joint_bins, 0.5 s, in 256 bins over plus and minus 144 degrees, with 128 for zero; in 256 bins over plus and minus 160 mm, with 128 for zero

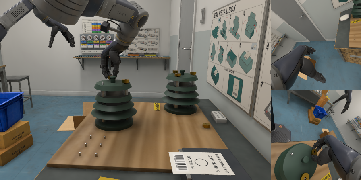R joints 48 51 -81 72 87 -78 -81, 464 -160 188, 0 0 -100, -13 99 0, 17, tips 13 30 124, 25 62 126, 6 62 125, -10 40 60, -21 40 54. L joints 18 9 0 119 11 -92 -14, 435 274 289, 0 0 -100, -100 0 0, 96, tips 15 12 123, 21 -106 124, 4 -106 125, -13 -107 122, -28 -104 102. Torso joints 758. Base. Camera 67 -813 321, 60 76 -25, 79 -62 0

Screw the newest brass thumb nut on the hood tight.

147 111 120 150 88 141 184 6 129 129 128 128 128 128 128 128 128 128 129 126 127 128 126 128 128 128 128 128 128 128 255 128 128 128 128 128 128 128 128 128 128 128 128 128 128 128 128 128 128 128
